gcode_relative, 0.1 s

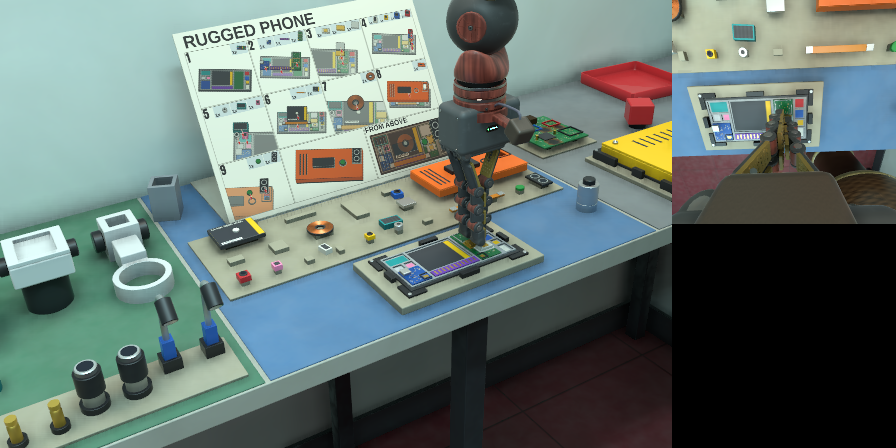R 387 314 42, 0 0 -100, 12 -99 0, 0. Camera -375 778 545, 83 -29 -48, -36 -93 -6

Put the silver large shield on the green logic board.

G91 G1 X2.1 Y0.7 Z1.4 A0.0 B0.0 C0.0 S31.0
